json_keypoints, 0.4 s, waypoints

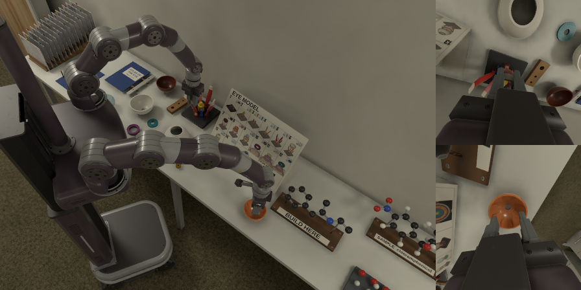R 568 -336 84, 0 0 -100, -52 -85 0, 46. L 496 244 151, -5 -2 -100, -62 78 1, 21. Base. Camera 162 -811 1275, 25 55 -80, 93 -37 4
{"right": {"points": [567.8, -336.3, 203.6, 585.3, -307.9, 83.7, 551.2, -364.1, 83.5]}, "left": {"points": [502.2, 246.4, 270.4, 483.6, 259.9, 150.9, 509.1, 227.9, 150.3]}, "base": [0.0, 0.0, 0.000]}

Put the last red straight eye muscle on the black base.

{"right": {"points": [567.1, -337.1, 203.6, 584.5, -308.7, 83.7, 550.4, -364.8, 83.5]}, "left": {"points": [500.1, 244.9, 262.1, 484.2, 254.9, 142.4, 504.8, 229.0, 142.1]}, "base": [0.0, -0.1, 0.000]}
